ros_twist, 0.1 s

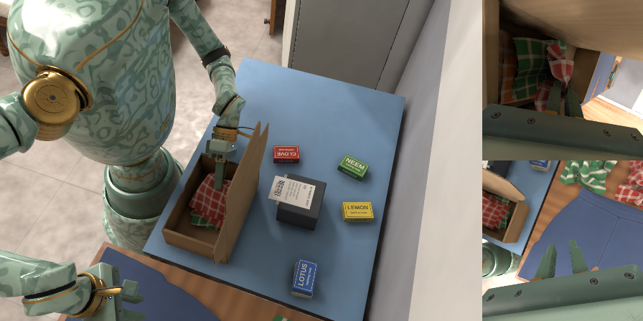R 343 -489 262, 35 23 -91, 57 -82 1, 24. L 345 -97 103, 13 -73 -67, 0 -67 74, 8. Base. Camera 598 -623 1063, -19 53 -83, 94 34 0

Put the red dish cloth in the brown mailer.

right_twist: {linear: {x: 0.000, y: 0.000, z: 0.000}, angular: {x: 0.00, y: 0.00, z: 0.00}}
right_gripper: {position: 0.024}
left_twist: {linear: {x: 0.002, y: 0.048, z: -0.025}, angular: {x: 0.15, y: 0.07, z: -0.04}}
left_gripper: {position: 0.006}
cmd_vel: {linear: {x: 0.000, y: 0.000}, angular: {z: 0.00}}
